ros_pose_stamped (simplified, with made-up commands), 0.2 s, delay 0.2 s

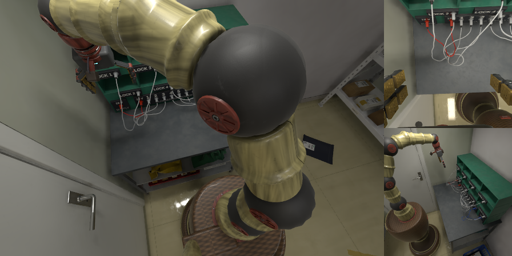R 543 336 1242, 22 0 -97, 0 -100 0, 132. Base. Camera 41 178 1697, 48 -13 -87, -26 -97 0
pose: {position: {x: 0.5425, y: 0.3360, z: 1.2420}, orientation: {x: 0.994, y: 0.000, z: 0.113, w: 0.002}}
gripper: {position: 0.1315}
base: {forward: 0.0000, left: 0.0000, turn_left: 0.000}

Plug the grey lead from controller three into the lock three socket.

finished: true
